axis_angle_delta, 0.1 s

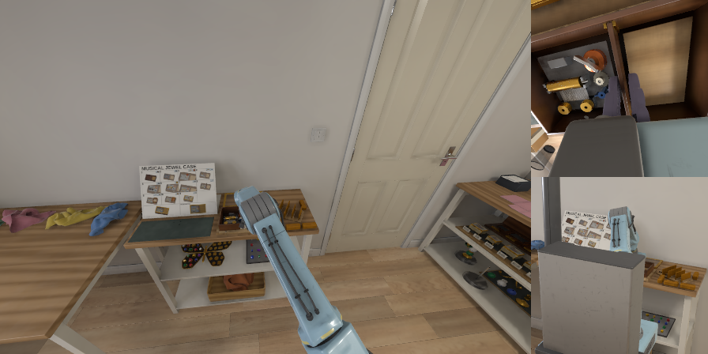R 762 209 851, 39 0 -92, 0 -100 0, 12. Base. Camera 29 176 1536, 85 -8 -52, -10 -100 0

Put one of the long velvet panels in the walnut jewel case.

position: 0.0 0.0 0.6; rotation: -0.05 -0.95 0.30 0.1
base: 0.0 0.0 0.0
